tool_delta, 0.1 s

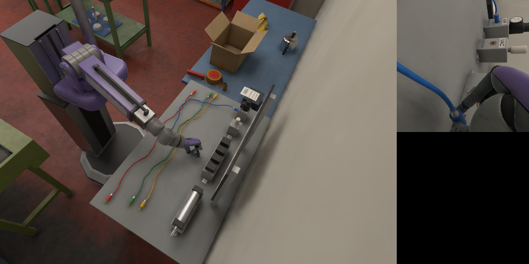R 98 1082 506, 45 76 -47, 70 3 72, 0, tips 12 36 121, 17 61 122, 7 33 80, -8 30 72, -17 30 63. Base. Camera 1126, 8 86 51, 100 -10 0

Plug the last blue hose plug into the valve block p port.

R500518459491500492500t507520492i502481494m500499496r500499496l501500496 B500500500
